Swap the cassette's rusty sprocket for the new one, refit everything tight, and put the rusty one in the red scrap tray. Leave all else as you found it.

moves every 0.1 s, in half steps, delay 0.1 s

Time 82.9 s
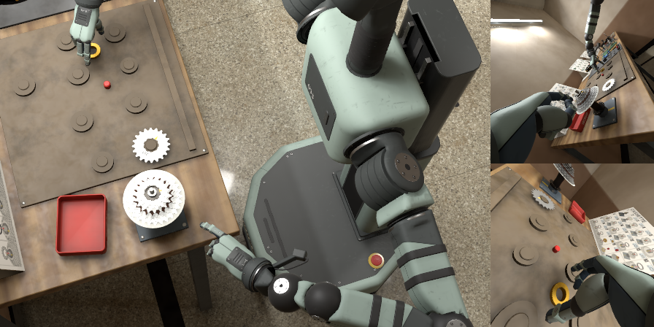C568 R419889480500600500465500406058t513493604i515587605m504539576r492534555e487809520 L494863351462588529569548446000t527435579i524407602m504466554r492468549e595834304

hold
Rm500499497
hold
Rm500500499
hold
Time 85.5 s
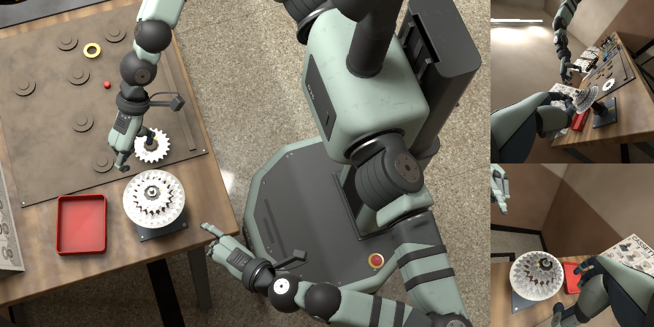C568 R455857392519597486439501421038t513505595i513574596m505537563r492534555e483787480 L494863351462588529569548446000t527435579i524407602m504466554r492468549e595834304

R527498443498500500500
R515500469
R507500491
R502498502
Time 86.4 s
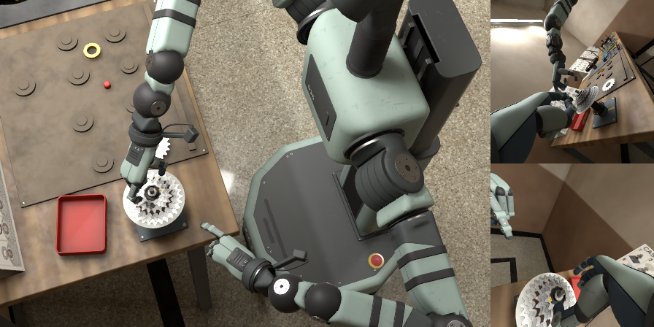C568 R459857381519597485439500421038t513505595i513574596m505537563r492534555e482787473 L494863351462588529569548446000t527435579i524407602m504466554r492468549e595834304

hold
hold
hold
R502512502
R504526501
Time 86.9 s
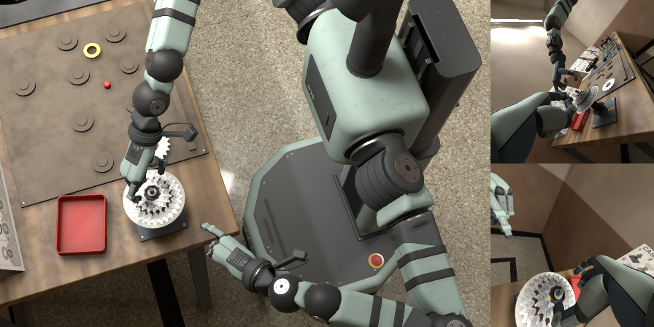C568 R459857382519597485439500421038t513505595i513574596m505537563r492534555e482788473 L494863351462588529569548446000t527435579i524407602m504466554r492468549e595834304

R504532501
R502532502
R503530504
R503524504
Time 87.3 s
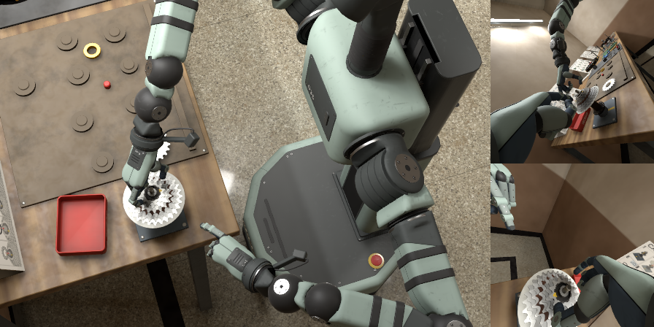C568 R459864381519597485439500421038t513505595i513574596m505537563r492534555e481790472 L494863351462588529569548446000t527435579i524407602m504466554r492468549e595834304

R502518502
R502512502
hold
hold
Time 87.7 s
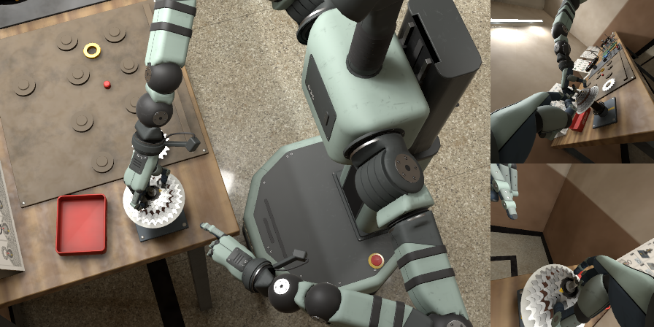C568 R460868381519597485439500421038t513505595i513574596m505537563r492534555e479792471 L494863351462588529569548446000t527435579i524407602m504466554r492468549e595834304

hold
Rt500503497i500496496
Rt500505495i500495495
Ri500495496
Rt500504498i500496499
Rt500505499i500496500
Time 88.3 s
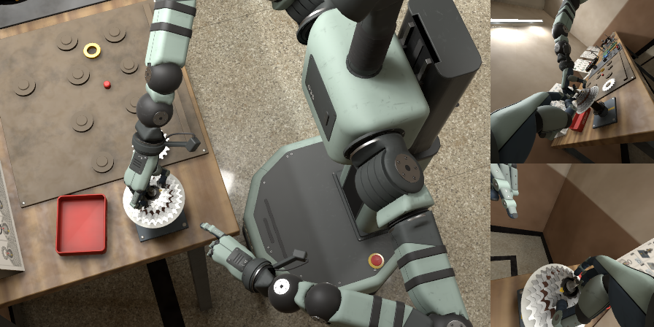C568 R460868381519597485439500421030t513510591i513569592m505537563r492534555e479792471 L494863351462588529569548446000t527435579i524407602m504466554r492468549e595834304

Rt500505500i500495500
Rt500502499i500498499
Rt500505499i501495498m500500498r500500498
Rt500506499i501494498m500500497
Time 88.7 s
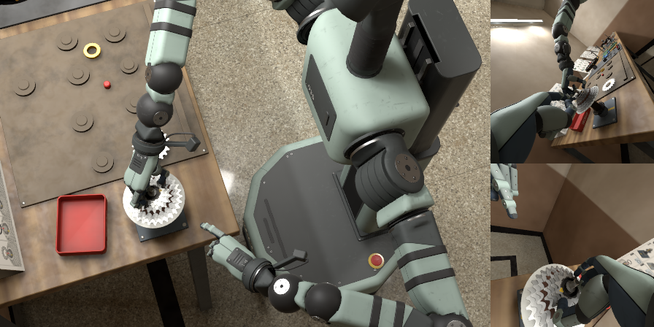C568 R460868381519597485439500421029t513511591i513568592m505537563r492534555e479792471 L494863351462588529569548446000t527435579i524407602m504466554r492468549e595834304

R502500502r500500497
Rm500500497
Rm500500497r500500498
hold
